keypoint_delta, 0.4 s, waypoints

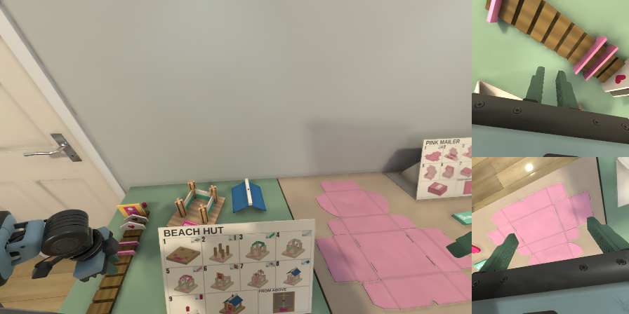R 489 328 123, 1 100 1, -100 1 10, 110. L -370 550 174, 1 100 1, -40 0 92, 20. Base. Head 5 38. Camera 661, 0 62 79, 100 0 0

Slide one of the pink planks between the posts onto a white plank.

R500500500 L469518409510501501494500495
